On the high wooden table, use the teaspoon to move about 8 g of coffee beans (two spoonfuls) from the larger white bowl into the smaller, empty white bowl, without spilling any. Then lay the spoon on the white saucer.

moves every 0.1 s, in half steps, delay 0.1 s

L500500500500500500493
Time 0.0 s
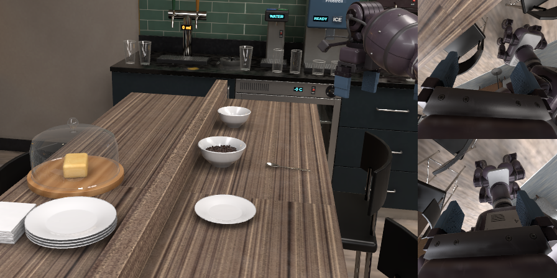C520 R674594611500600501582500558094e719562683 L594574542500600501581500558094e628559467

L497506504500498500500
L493516509500494500485
L486534520500486500500
L478550531500478500493
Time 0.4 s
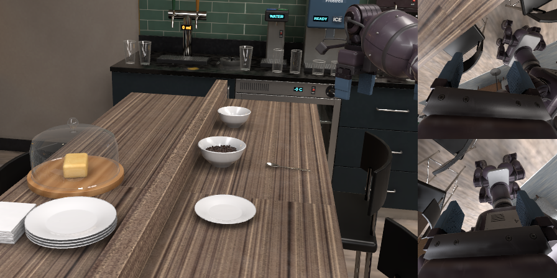C520 R674594611500600501582500558094e719562683 L593578544500600501578500562079e627559468

L471568542500470500500
L466578549500466500493
L464582551500464500500
L464584551500462500492
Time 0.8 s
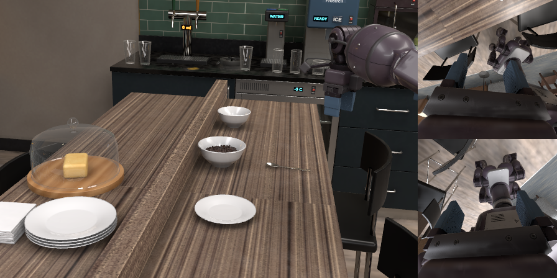C520 R674594611500600501582500558094e719562683 L586594554500600500561500579065e620557474

L464584551500462502500e445510540
L465584553500464502500e439518542
L466578551500466502500e443522542
L470570544500468500500
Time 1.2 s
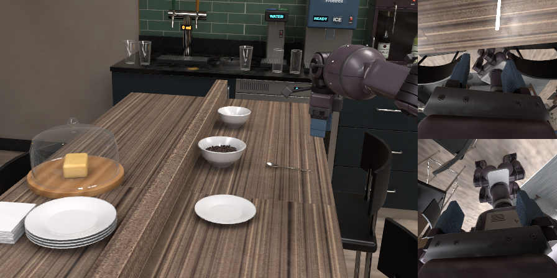C520 R674594611500600501582500558094e719562683 L579612565500600500538500593057e607560483

L476554533500476500500
L483536522502484500500
L491518511502492502500
L499508504
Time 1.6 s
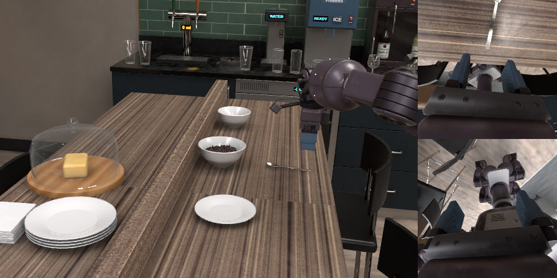C520 R674594611500600501582500558094e719562683 L575620570500600500525500597057e601563488

L500502502
L500500500500500500500
L500500500500500500487
L498508500
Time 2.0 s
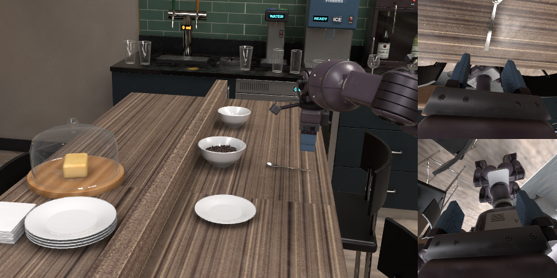C520 R674594611500600501582500558094e719562683 L575621570500600500525500597057e601563488

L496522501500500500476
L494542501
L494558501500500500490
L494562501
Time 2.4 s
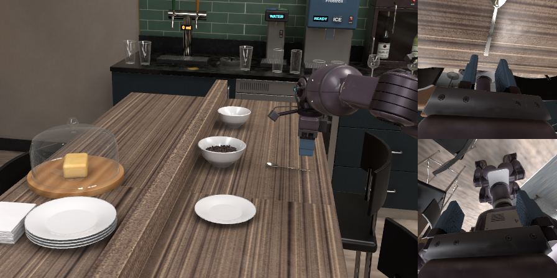C520 R674594611500600501582500558094e719562683 L574629570500600500525500597030e600564489

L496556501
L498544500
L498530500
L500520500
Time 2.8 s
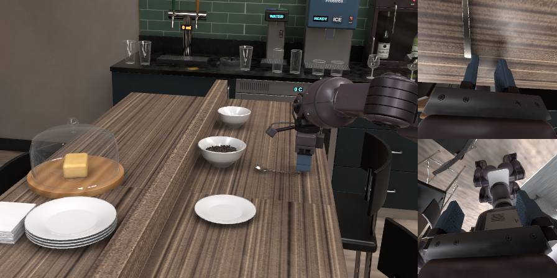C520 R674594611500600501582500558094e719562683 L573639571500600500525500597030e598566491

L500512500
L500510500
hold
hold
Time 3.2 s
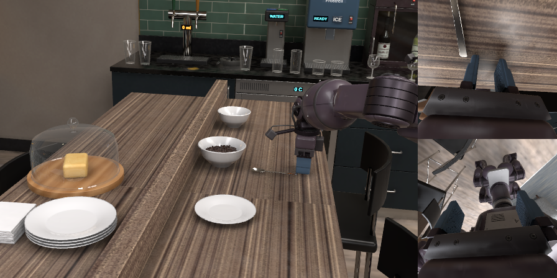C520 R674594611500600501582500558094e719562683 L573639571500600501525500597030e597566491

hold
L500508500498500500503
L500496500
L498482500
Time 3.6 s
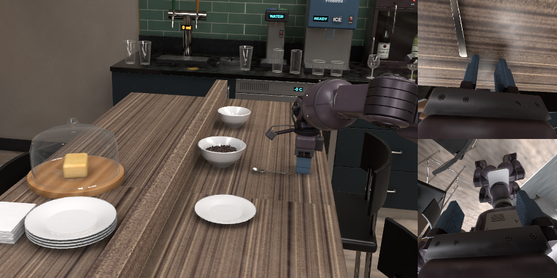C520 R674594611500600501582500558094e719562683 L573639571500600500525500597030e597566491

L489466493500498500500
L480460483500492500500
L462474471500486500500
L451494464500482500497
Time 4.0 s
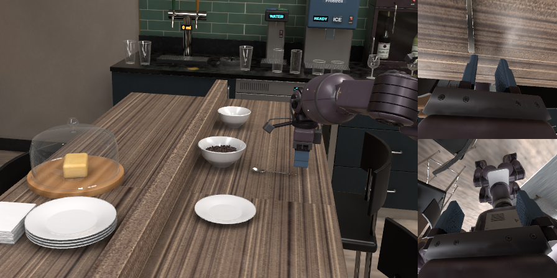C520 R674594611500600501582500558094e719562683 L568632567500600500520500598033e600564489

L460514473500486500500
L480524484
L493528493
L497528496
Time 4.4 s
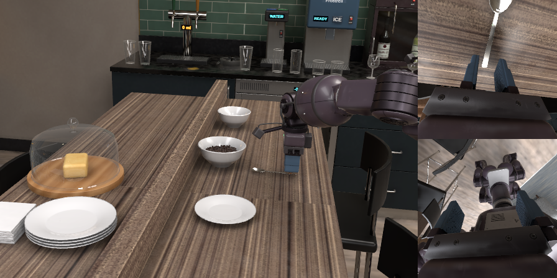C520 R674594611500600501582500558094e719562683 L563637563500600500513500599030e600564489

L500522500500498500500
L500514502
hold
hold
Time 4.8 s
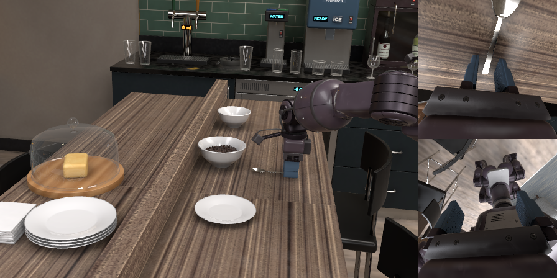C520 R674594611500600501582500558094e719562683 L563639563500600500512500599030e600564489

hold
L500506500498502500470
hold
hold
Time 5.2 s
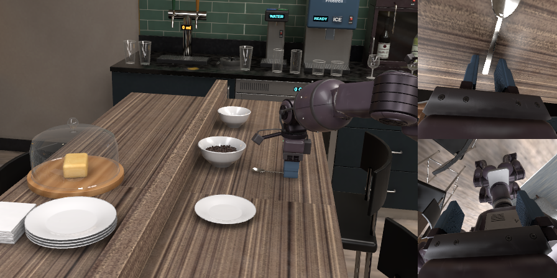C520 R674594611500600501582500558094e719562683 L563639563500600500513500599030e600564489

hold
hold
hold
hold
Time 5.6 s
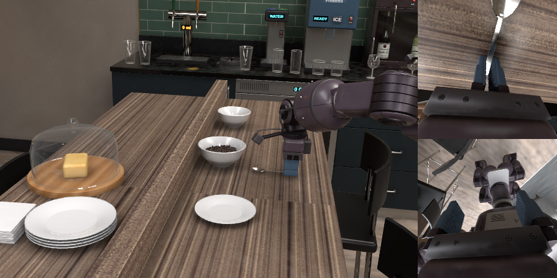C520 R674594611500600501582500558094e719562683 L563639563500600500513500599009e600564490

hold
L500500498
L500488498
L502466498500500500500
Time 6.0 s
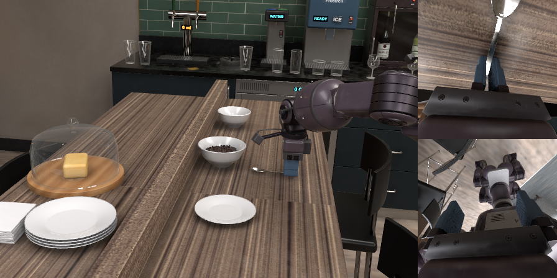C520 R674594611500600501582500558094e719562683 L563639563500600500513500599008e600564489

L502440498e512494486
L500424498
L492418499500504498500
L480424501498514498500
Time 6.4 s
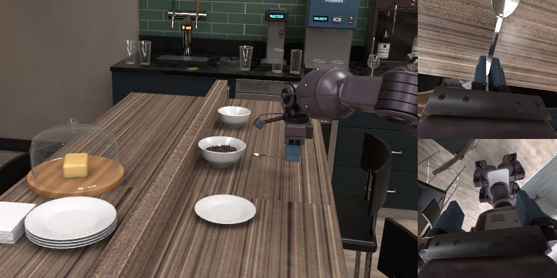C520 R674594611500600501582500558094e719562683 L562624562500600500514500599008e602562487

L464438505499528496500
L450456505499540494500
L436474504497552494500
L430484505495560495500
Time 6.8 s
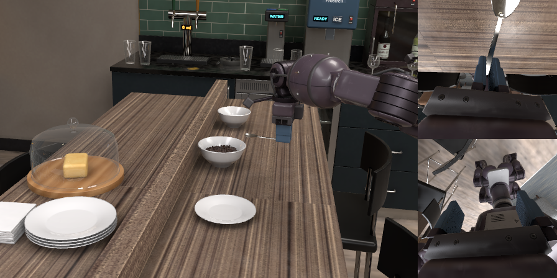C520 R674594611500600501582500558094e719562683 L552613563504600499541500591008e598566491

L428488505495562493500
L426488506495562495500
L426490504493564495500
L424488504494564497500
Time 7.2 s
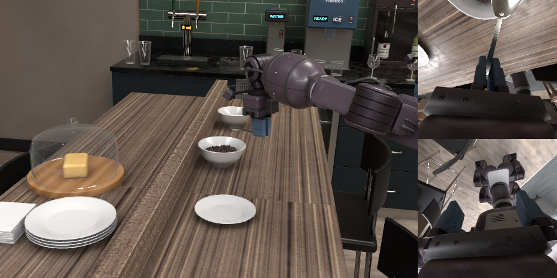C520 R674594611500600501582500558094e719562683 L537610564507599493577500563008e589574501

L424488504492562497500
L428488505492560499500
L436490504492554499500
L448492503494544499500
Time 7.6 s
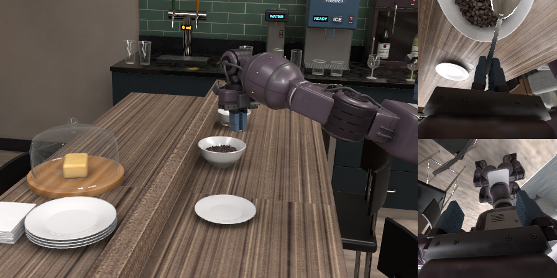C520 R674594611500600501582500558094e719562683 L522608565504599485597499525008e581582513

L464494503496530501500e488504534
L478498501498518502500
hold
L498500500
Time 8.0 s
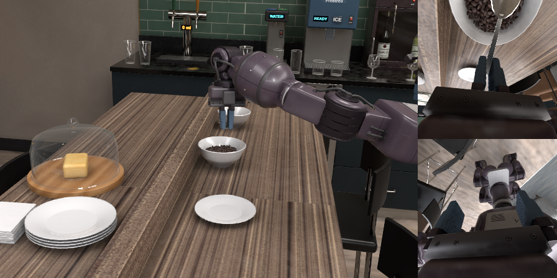C520 R674594611500600501582500558094e719562683 L517607565502598483600500510008e580582518

hold
hold
L495500495494504499500
L489498489486510500500
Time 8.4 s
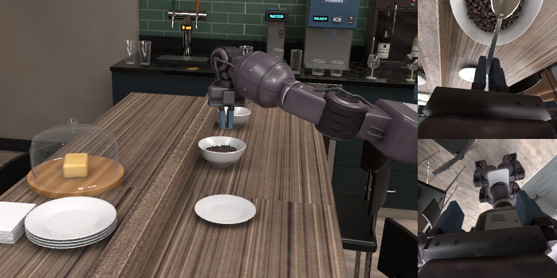C520 R674594611500600501582500558094e719562683 L516607565502598481600500509008e580583519

L482494484478516499500
L479492479474520499500e493494527
L477494477470524502500e497484523
L477494477470524502500e500484518
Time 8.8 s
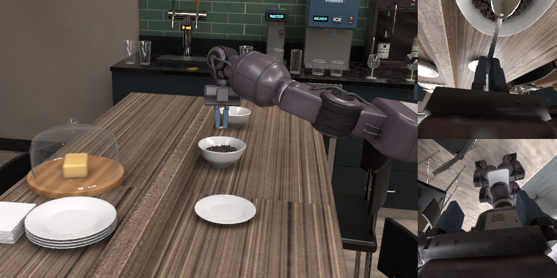C520 R674594611500600501582500558094e719562683 L512606561498593464600500494008e579582524

L479494481470524504500e500488514
L480496484470524504500e498498512
L480498488471524506500
L483500490471522508500
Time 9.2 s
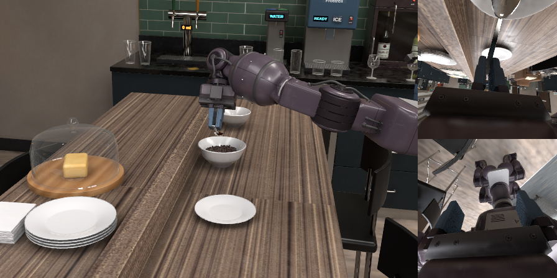C520 R674594611500600501582500558094e719562683 L508605557487583445597500477008e579581526

L485498490471522508500
L489498489475520507500
L493510495483514506500
L496522501490508503500
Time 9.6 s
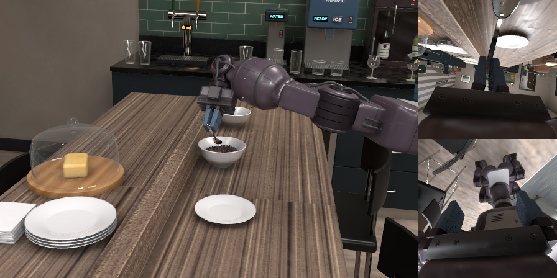C520 R674594611500600501582500558094e719562683 L505606556474571434593500464008e579581525

L499528504
L503530508
L505530509502500500500
L506530511504500499500
